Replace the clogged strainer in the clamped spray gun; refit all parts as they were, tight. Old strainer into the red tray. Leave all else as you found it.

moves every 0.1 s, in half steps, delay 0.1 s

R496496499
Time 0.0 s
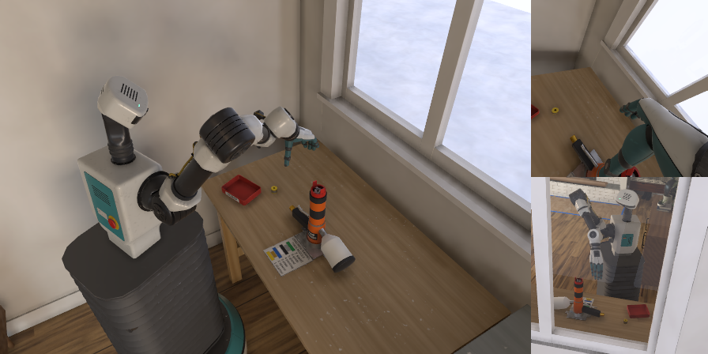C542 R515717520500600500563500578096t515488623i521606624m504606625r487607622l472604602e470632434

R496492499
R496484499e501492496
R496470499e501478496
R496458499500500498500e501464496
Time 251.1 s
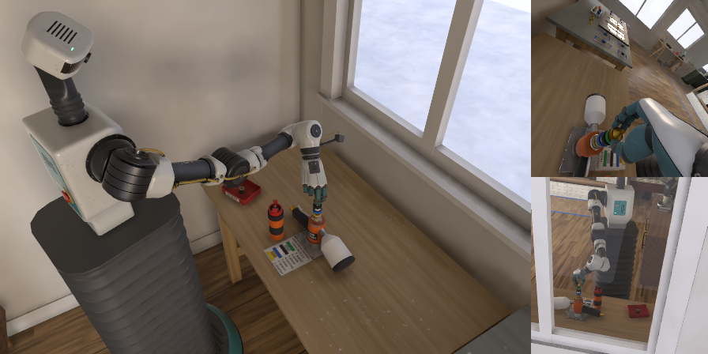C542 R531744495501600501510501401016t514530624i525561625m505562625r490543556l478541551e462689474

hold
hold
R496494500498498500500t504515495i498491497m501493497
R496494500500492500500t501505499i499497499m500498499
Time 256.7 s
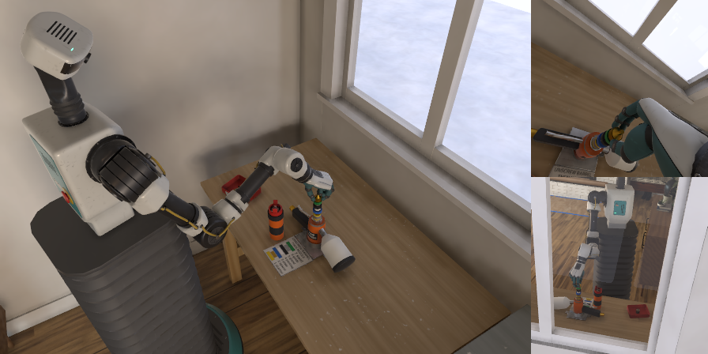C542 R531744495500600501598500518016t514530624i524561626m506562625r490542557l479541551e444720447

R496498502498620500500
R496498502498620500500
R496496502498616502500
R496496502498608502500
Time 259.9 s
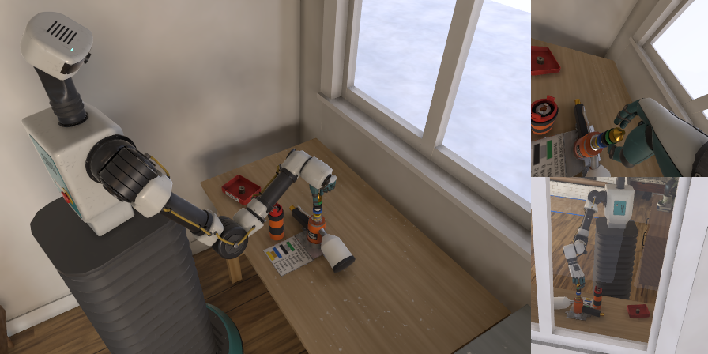C542 R531744495501600499519500598036t515521624i523572626m506573625r490540566l479539559e462715431

R498494500500392502500
R498494500500410502500
R496494500500420502500
R496494500500430500500
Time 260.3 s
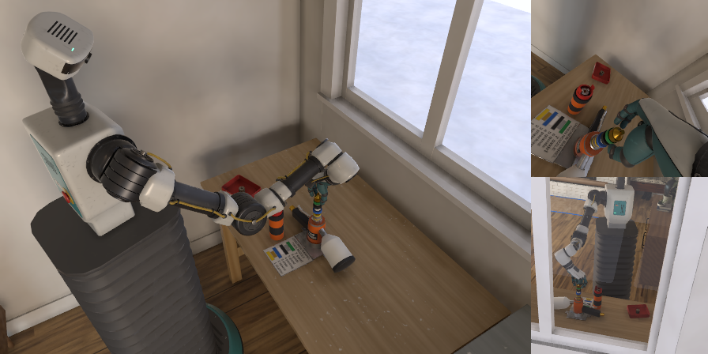C542 R531744495501600500449501586036t515521624i523572626m506573625r490540566l479539559e475701442

R496494500500442500500
R496494500500458500500
R494494500500476500500
hold
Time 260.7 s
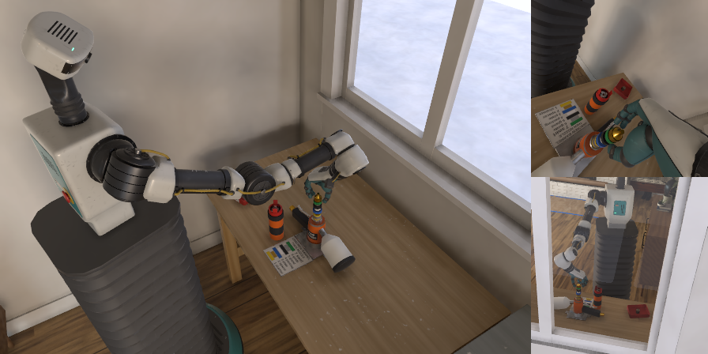C542 R531744496500600500419500559036t515521624i523572626m506573625r490540566l479539559e481685454

hold
hold
hold
R496496500500502500500t500502500i500496499m500497500
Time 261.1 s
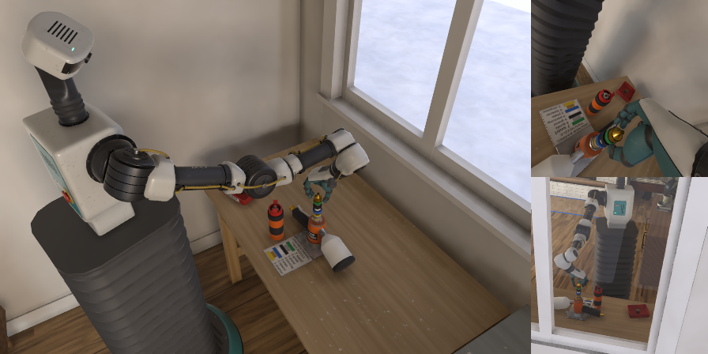C542 R531744495500600500417500556036t515521624i523572626m506573625r490540566l479539559e481683455

R496496500500504500500t500512500i500487499m500488500
R496496498500506498500m500488500
R494496498t500502500i501500500m500499500
R494496498500504500500t501505498i500499499m500500498r500500499
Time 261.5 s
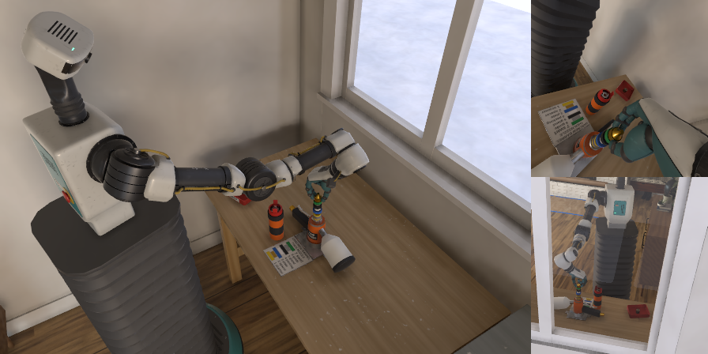C542 R531744496500600500419500558020t515528625i524563626m506563626r490540566l479539559e481684455

R496496500500506500500t502513496i499495498m500496497r500500497l500500498
R496498500500522500500t502515495i499494498m499494497l501500497
R496496500500540500500t501511497i499496499m499495498r500500497
R496496500500560500500t501512496i499495498m500495498r500500497l501501497
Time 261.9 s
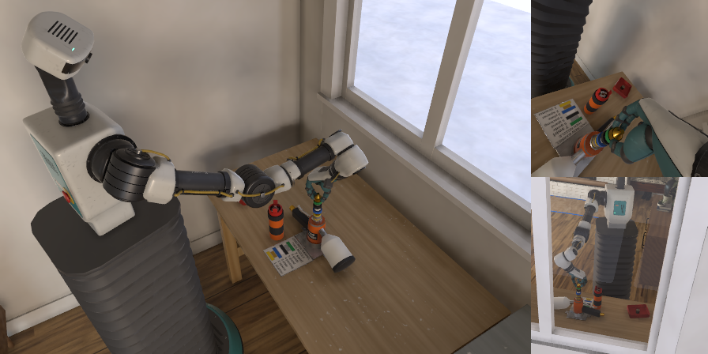C542 R531744495500600500425500566018t515530624i524563625m506564624r490540564l479539557e480688452

R496496500500574500500t501511497i499496499
R496496500502584500500t501512497i499494499m500494499r500500497l500500498
R496496500502598500500l500500498
R496496502500610500500t502515496i499493498m499493498r499500497l500500498
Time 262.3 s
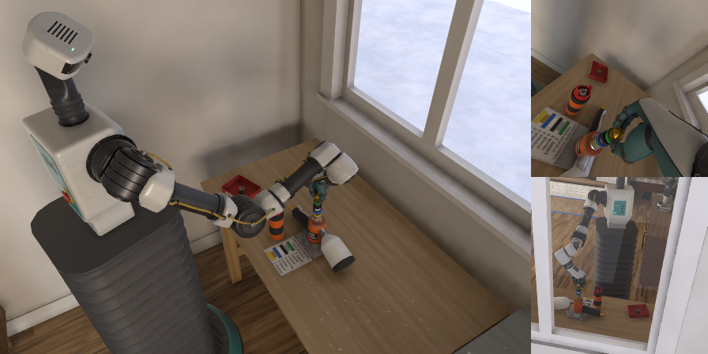C542 R531744495500600500467500594018t514530624i523563625m506564625r491540560l479539554e473703439

R496496502500618500500t502517495i499492498m500491497l500501498
R496496502500620500500t503519494i499491497m500490496r500501498
R496498502500620498500l500501499
R496498502500622498500r500501499l500501499
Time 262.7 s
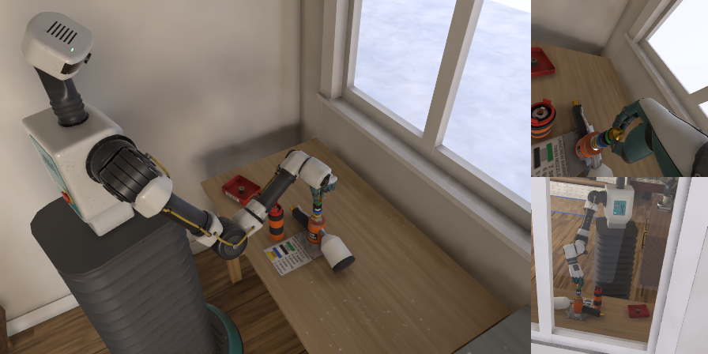C542 R531744495500600500545500589017t514531624i524562625m506564625r490541558l479540552e460716431

R496496502500620500500r499501499
R498496500498620500500
R498496500498620500500
R496496500498620500500r500501499l500501500
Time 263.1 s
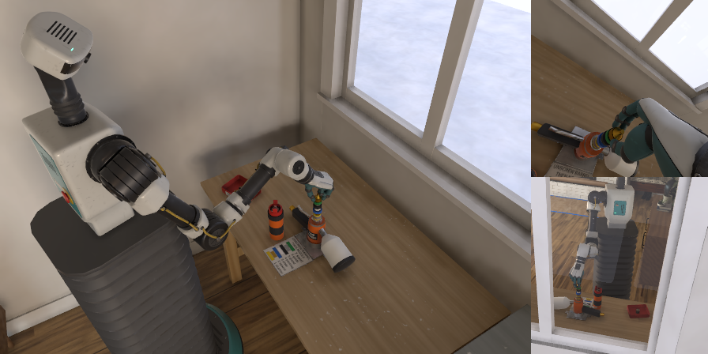C542 R531744495500600501596500528017t514531624i524562625m506563625r490542557l478541551e445721443

R496496502498620500500
R498496502498618500500
R498496502498620502500
R498496500498618502500t503516495i498493498m499492497
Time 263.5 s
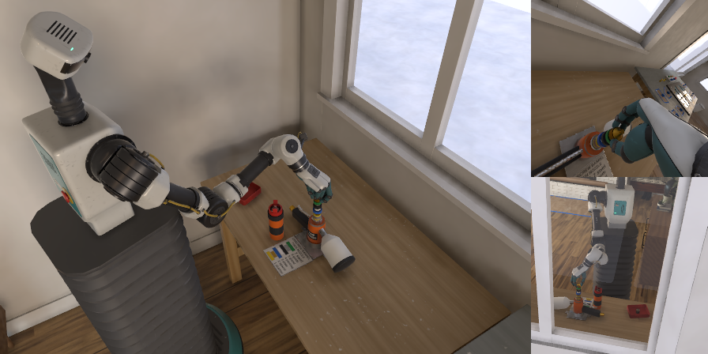C542 R531744495500600501586500449017t514531624i524562625m506563625r490542556l478542551e445715459

R496496500498608500500t503518494i498492497m499491496r500501500
R496496500500600500500
R496496500500584500500
R496496498500564500500t503512497i499494499m500494498r500500499
